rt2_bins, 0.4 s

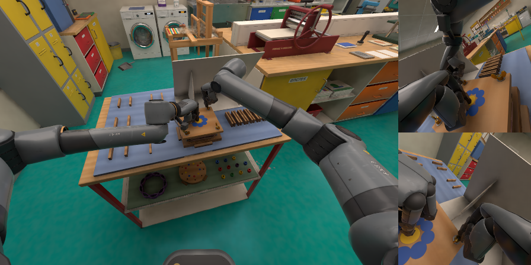R 711 -47 96, 1 1 -100, 83 56 1, 0, tips 23 43 81, 24 48 124, 6 44 75, -13 40 67. L 619 10 86, 27 -26 -93, -78 50 -37, 0, tips 23 -43 81, 23 -47 123, 6 -44 75, -13 -40 67. Base. Head 0 47. Camera 126 0 522, 69 -1 -73, -1 -100 0

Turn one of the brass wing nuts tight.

0 128 126 128 128 128 128 255 128 128 128 128 127 128 128 128 128 128 128 128 128 127 128 128 128 128 255 128 128 128 128 126 129 128 128 128 128 128 128 128 128 128 128 128
